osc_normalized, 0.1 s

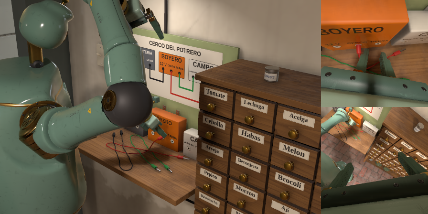R 293 -173 616, 54 42 -73, 84 -36 41, 110. L 524 333 93, 61 13 -78, 20 -98 -1, 28. Base. Camera 34 -1157 849, 29 88 -37, 95 -31 1

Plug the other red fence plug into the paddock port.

[0.000, 0.000, 0.000, 0.000, 0.000, 0.000, -1.00, 0.030, -0.049, -0.003, -0.006, -0.002, -0.110, 0.50, 0.000, 0.000, 0.000]
